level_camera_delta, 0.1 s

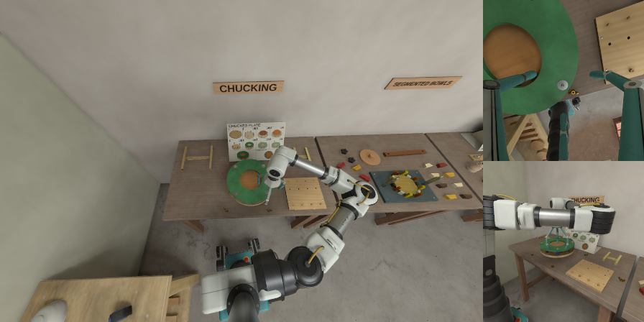R 149 886 342, 0 100 0, 70 0 -71, 124, tips 0 -70 198, 59 34 197, -59 34 197. Base. Head -10 58. Camera 1006, 0 85 53, 100 0 0

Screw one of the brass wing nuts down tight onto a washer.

R500500500500500500550t500477502i524514502m476514502 B500500500 E500500
